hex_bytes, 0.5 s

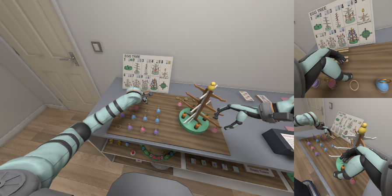R 297 351 215, -51 84 -19, -20 10 97, 40, tips 12 13 105, 20 65 106, 6 66 105. L -14 492 473, 43 90 12, 30 -2 -95, 40, tips 13 -13 105, 20 -65 105, 6 -66 105. Base. Head 10 41. Camera 583, -1 70 71, 100 1 0

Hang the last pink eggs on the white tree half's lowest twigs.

C18A65B4B85F79D74D7F78008008008008008008008008003BE7C57BF9CB8CD52781C800800800800800800800800800800800800800800
